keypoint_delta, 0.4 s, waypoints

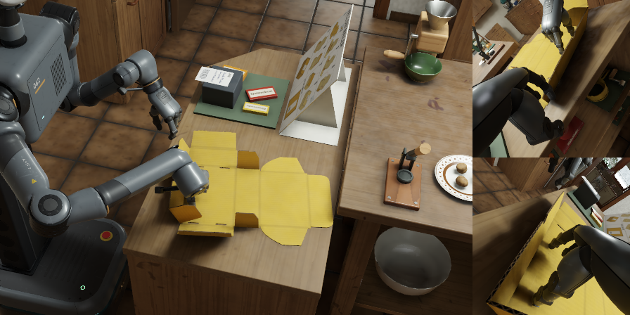R -63 1361 1157, 9 100 1, 4 -1 100, 58, tips 16 -3 124, 28 98 126, 6 45 64, -14 43 57. L -162 1314 1385, 1 100 -1, -78 1 62, 24, tips 17 -19 120, 26 -74 121, 6 -45 64, -14 -43 57. Base. Camera 2179, 3 72 70, 100 -4 0

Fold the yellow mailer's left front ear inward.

R500513501500499510498502480t501505501i500493501m500500502r500499502 L528533506495501499506501499t500500500i500500500m500500500r500500500
